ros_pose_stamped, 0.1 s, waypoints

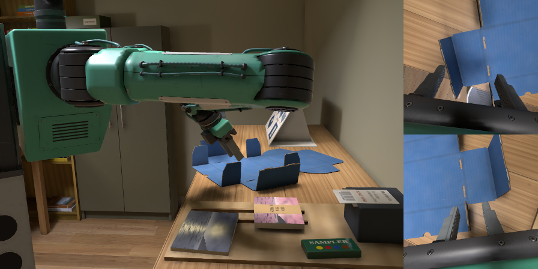R 484 -188 100, 56 -5 -83, -9 -100 0, 38. L 620 83 124, 11 -5 -99, -46 -89 0, 84. Base. Camera -117 -1064 392, 48 85 -21, 87 -50 -3
right_pose: {position: {x: 0.4844, y: -0.1881, z: 0.0998}, orientation: {x: 0.955, y: -0.043, z: 0.293, w: 0.013}}
right_gripper: {position: 0.0379}
left_pose: {position: {x: 0.6197, y: 0.0826, z: 0.1244}, orientation: {x: 0.970, y: -0.235, z: 0.059, w: 0.014}}
left_gripper: {position: 0.0836}
base: {forward: 0.0000, left: 0.0000, turn_left: 0.000}

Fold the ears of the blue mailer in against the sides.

right_pose: {position: {x: 0.4781, y: -0.1845, z: 0.0996}, orientation: {x: 0.950, y: -0.044, z: 0.308, w: 0.015}}
left_pose: {position: {x: 0.6146, y: 0.0726, z: 0.1273}, orientation: {x: 0.918, y: -0.386, z: 0.087, w: -0.025}}
